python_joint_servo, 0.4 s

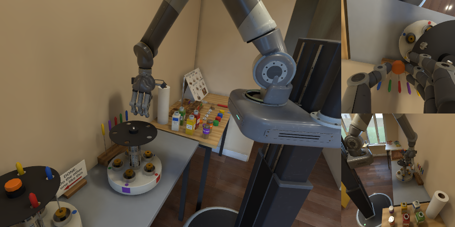R joints 17 31 -5 114 -3 39 -115, 529 -171 293, 3 2 -100, 22 98 3, 29, tips 0 -27 176, 30 33 178, 0 25 179, -30 33 178. Torso joints 934. Base. Camera 369 643 677, 3 -90 -44, -100 -6 5
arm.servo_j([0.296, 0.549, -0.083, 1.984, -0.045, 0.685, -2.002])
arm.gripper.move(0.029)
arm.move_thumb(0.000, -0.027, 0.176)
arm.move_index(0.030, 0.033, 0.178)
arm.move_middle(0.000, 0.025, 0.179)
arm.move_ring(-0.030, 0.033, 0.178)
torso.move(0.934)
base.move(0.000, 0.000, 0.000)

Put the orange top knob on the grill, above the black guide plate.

arm.servo_j([0.197, 0.479, 0.032, 2.010, -0.128, 0.738, -2.213])
arm.gripper.move(0.014)
arm.move_thumb(0.000, -0.020, 0.174)
arm.move_middle(0.000, 0.016, 0.176)
torso.move(0.933)
